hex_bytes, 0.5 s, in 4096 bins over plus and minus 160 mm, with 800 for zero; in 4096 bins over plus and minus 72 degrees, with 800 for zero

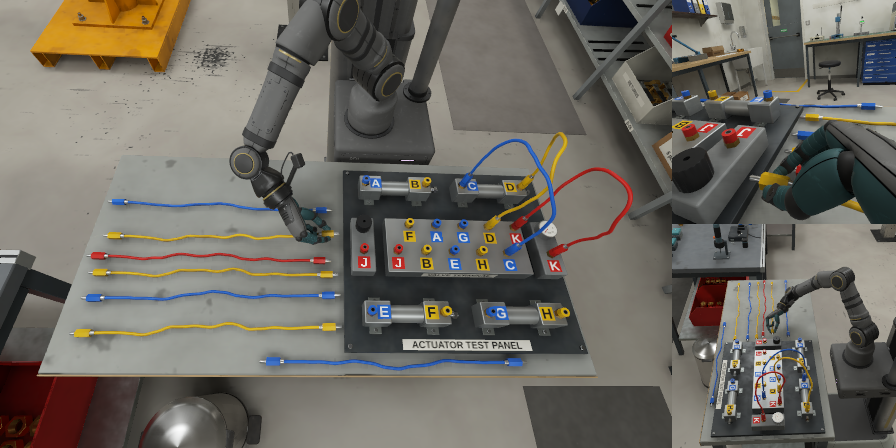R 11 617 284, 79 62 1, 1 0 -100, 1, tips 13 30 104, 13 50 105, 6 36 56. Base. Camera 1482, 5 89 44, 100 -5 0

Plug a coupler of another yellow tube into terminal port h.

8A37FC786800800800FE48008008007FE7FB7F38018087D9800800800
